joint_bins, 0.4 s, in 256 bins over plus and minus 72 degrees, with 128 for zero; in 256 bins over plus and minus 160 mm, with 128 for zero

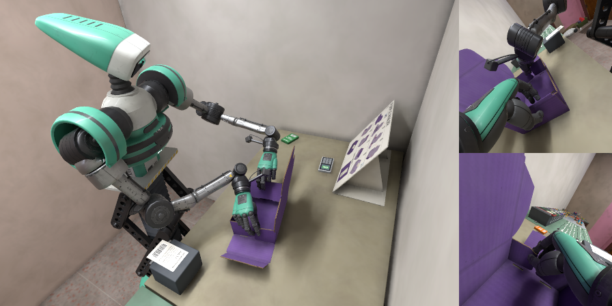R joints 25 -3 -55 77 -41 -117 123, 447 -77 50, 37 -31 -88, 11 -92 37, 0, tips 25 48 120, 22 58 127, 2 50 124, -10 43 56, -21 43 50. L joints 25 43 -33 88 100 -71 -79, 424 151 64, 2 -28 -96, 1 96 -28, 23, tips 15 -31 123, 24 -68 125, 6 -70 124, -10 -40 63, -21 -40 57. Torso joints 384. Base. Camera 621 -675 792, -31 78 -55, 95 31 -10

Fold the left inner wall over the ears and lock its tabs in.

128 128 128 128 128 128 128 1 128 128 128 128 128 128 128 128 128 128 128 128 128 128 128 137 128 117 135 107 127 147 16 128 127 128 128 129 128 128 129 128 128 128 128 128 128 128 128 128 128 128
